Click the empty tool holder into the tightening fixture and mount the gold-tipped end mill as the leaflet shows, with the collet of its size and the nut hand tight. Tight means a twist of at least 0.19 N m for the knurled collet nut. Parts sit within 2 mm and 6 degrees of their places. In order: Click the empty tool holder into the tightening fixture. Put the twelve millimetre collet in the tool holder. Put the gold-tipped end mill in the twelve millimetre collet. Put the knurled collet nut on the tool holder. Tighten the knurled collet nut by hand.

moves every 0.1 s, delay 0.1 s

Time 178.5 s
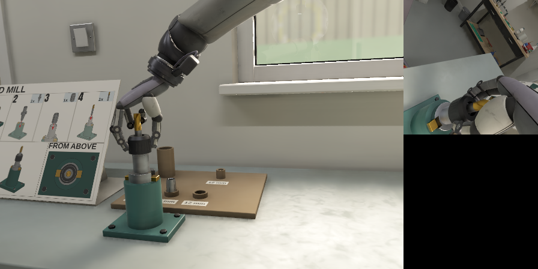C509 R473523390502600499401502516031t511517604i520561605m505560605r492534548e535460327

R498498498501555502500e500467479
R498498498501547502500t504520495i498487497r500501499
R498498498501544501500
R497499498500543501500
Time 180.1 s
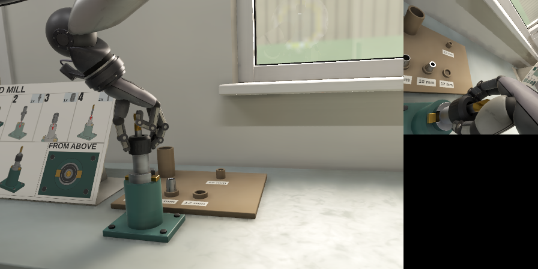C509 R473523389498600500592502540031t511517604i520561605m505560605r492536547e512444351

R497498499499562498500e463487516
R497498499499549499500e455469508
R497498500500531499500e462470503
Rt502520495m500492498
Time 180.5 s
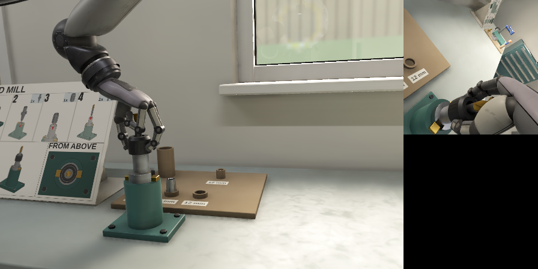C509 R473523389499600499594500466031t514517604i520561605m505560605r492536547e497439357

R498498501
R499498501500503500500
R499498501500501500500
hold
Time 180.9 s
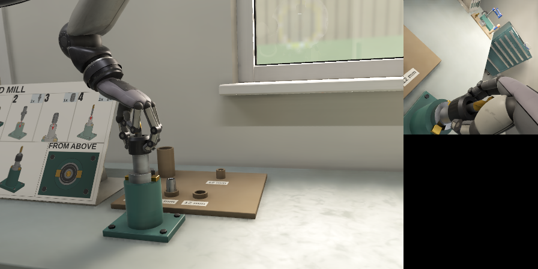C509 R473523389500600500590500457031t513517604i520562606m505560605r492536547e495437357

Rt502515497i499490498m500493498
R498498500500500500500t501505499i500496499m500498499
R498498500500501500500t500499500i500501500m500501500
R498498501500500500500t500498500i500502500m500502500
R499499500500498500500t500497500i500503500m500503500
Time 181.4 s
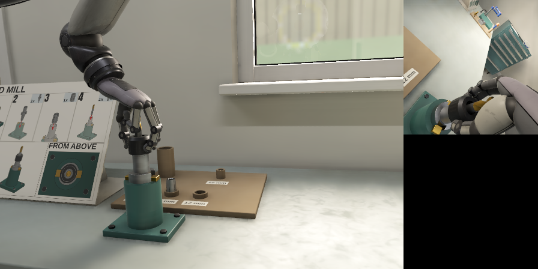C509 R473523389499600500590500456035t513516604i520564606m505563605r492536547e495437357

R499499500500490500500t500496500i500504500m500503500
R499499499500480499500t500494500i500506500m500507500r500499504
R499499499500463499500i500504500r500498505
R499499499501448500500m500503500r500498505e508485486
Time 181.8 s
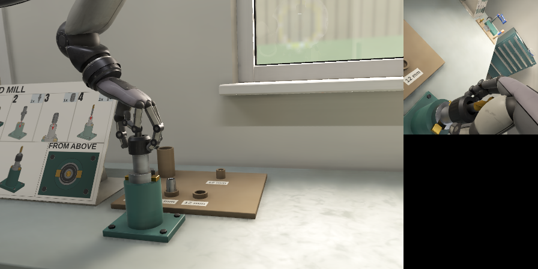C509 R473523389500600500596500473047t513510604i520570606m505569605r492534550e494435356

R499499499500437500500r500499504
R499499499500433500500r500500503e523486477
R499499499500431500500
R498499499501431500500r500500502
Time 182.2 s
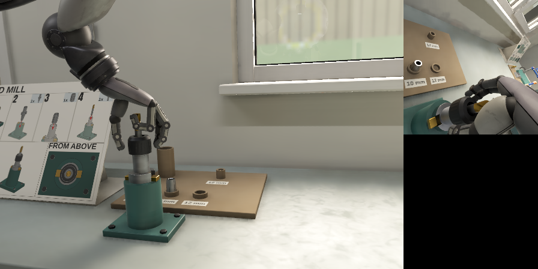C509 R473523390500600500591501542048t513509604i520570606m505569605r492534554e500430349

R498499498501430500500r500500501e541496465
R498499498501430500500
R498499498501430500500
R498499499501430500500
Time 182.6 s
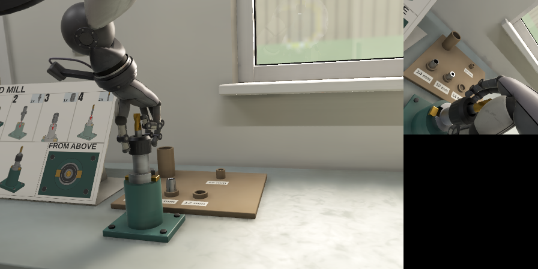C509 R473523390499600499545501589048t513509604i520570606m505569605r492534555e510429341

R498499499501430499500
R498499499501430500500
R498499499501430500500
R499498500502430501500e461471511
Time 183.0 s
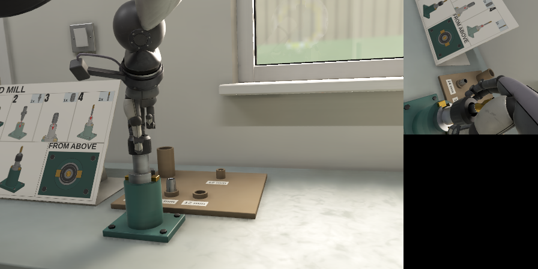C509 R473524389500600498470502595048t513509604i520570606m505569605r492534555e518429330

R500497501502430501500
R500498499500430501500e449487534
R501499497499430500500e443496542
R500499497499431500500e436503546
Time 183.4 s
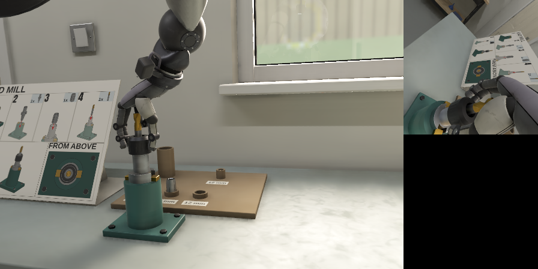C509 R473523390500600501408500539048t513509604i520570606m505569605r492534555e501421339

R498498498499431500500e435511545
R497498499499430500500e433518542
R497499499499430501500e433523537
R497499499499430501500
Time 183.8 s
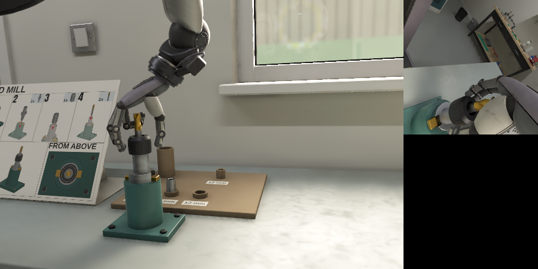C509 R473523389501600501407501464048t513509604i520570606m505569605r492534555e481425353

R497499499499430501500
R498499498499432500500
R498499499499442500500
R499499499499454500500e472508503
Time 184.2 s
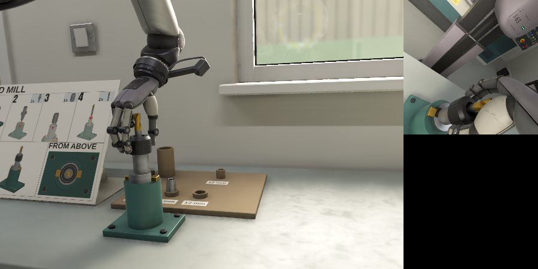C509 R473523389500600500455500410048t513509604i520570606m505569605r492534555e468430358

R499499499500470500500
R499499499
hold
hold
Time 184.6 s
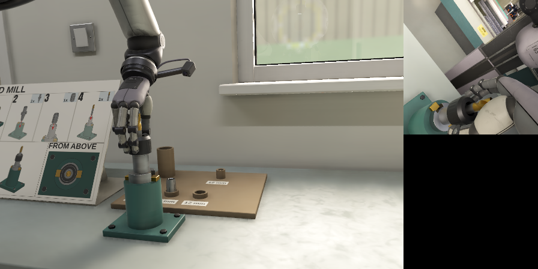C509 R473523389500600500480500402048t513509604i520570606m505569605r492534555e463431359

hold
hold
R500500500500499500500t500505500i500496500m500495500
hold
Rt500505500i500495500m500495500
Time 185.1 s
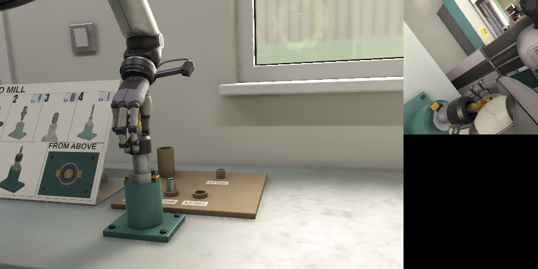C509 R473523389500600500481500402044t513511604i520568606m505567605r492534555e463431359

R499499499500501500500t500504500i500495500m500495500
R499499499500503500500t500504500i500494500m500495500
R499499499500506500500t500499500i500494500m500495500
R499499499500513500500i500494500m500499500
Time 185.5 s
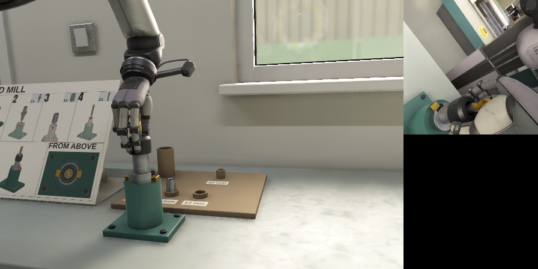C509 R473523389500600500479500402035t513514604i520562606m505561606r492534555e463431359

R499499499500522500500t500508499i499496499m500497499
R500500500500537500500t501517497i499494498m500493497r500500498
R499500500500552500500t502517497
R499499499500562500500i499493498r500500497
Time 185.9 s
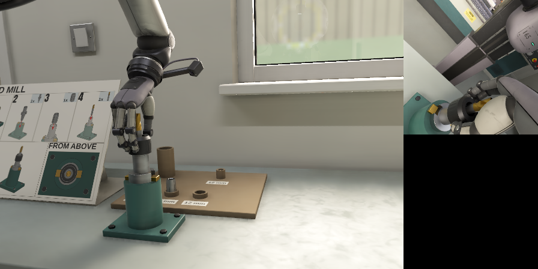C509 R473523389500600500447500415032t512515604i521560605m505560605r492534554e467431358

R499499499499567500500t502516497i498492498m500493498
R499499499499569500500r500500498e519481485
R499499499499570500500t503519496i498491498m500492498r500500498
R499498499500570500500t504521495i499490498m500491497r500500498
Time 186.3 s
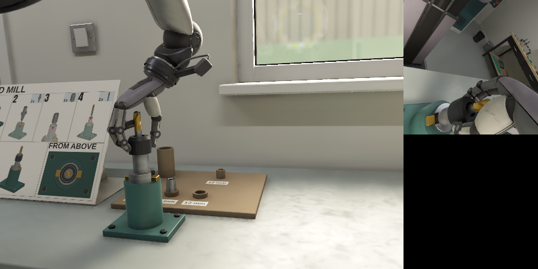C509 R473523390500600500403500474032t512515604i520560605m505560605r492534551e472425354

R499498499500570500500t504523495m500490497r500500498
R499498499500569500500r500500498
R499498498499570500500t504523494i498490498r500501498e504476473
R498499499500569501500
